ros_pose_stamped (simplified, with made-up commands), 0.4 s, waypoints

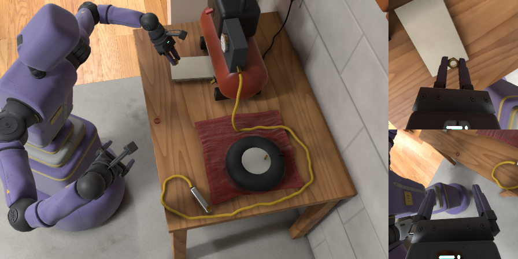R 392 -97 275, -10 79 -61, 91 -18 -38, 68. L 328 417 79, 56 -4 -82, -6 -100 1, 19. Camera 732 -472 1232, -17 48 -86, 92 38 3
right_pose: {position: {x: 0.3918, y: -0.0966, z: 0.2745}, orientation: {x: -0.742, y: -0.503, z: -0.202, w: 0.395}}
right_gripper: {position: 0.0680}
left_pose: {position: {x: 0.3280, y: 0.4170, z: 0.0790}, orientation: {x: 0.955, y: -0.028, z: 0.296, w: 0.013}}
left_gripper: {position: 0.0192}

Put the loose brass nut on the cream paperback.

right_pose: {position: {x: 0.3918, y: -0.0968, z: 0.2747}, orientation: {x: -0.742, y: -0.503, z: -0.202, w: 0.395}}
left_pose: {position: {x: 0.3363, y: 0.4702, z: 0.0650}, orientation: {x: 0.954, y: 0.039, z: 0.296, w: -0.012}}
left_gripper: {position: 0.0001}
